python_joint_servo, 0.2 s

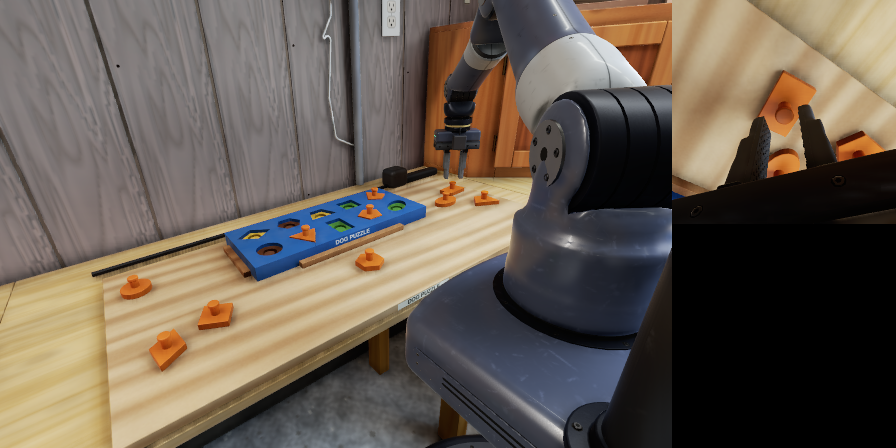R joints 38 63 52 0 64 2, 537 -369 72, 0 0 -100, -63 -77 0, 28. Torso joints 474. Base. Camera -75 392 372, 78 -47 -42, -54 -84 -6
arm.servo_j([0.659, 1.108, 0.911, 0.003, 1.123, 0.027])
arm.gripper.move(0.028)
torso.move(0.474)
base.move(0.000, 0.000, 0.000)

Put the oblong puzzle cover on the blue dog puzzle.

arm.servo_j([0.659, 1.128, 0.917, 0.003, 1.096, 0.026])
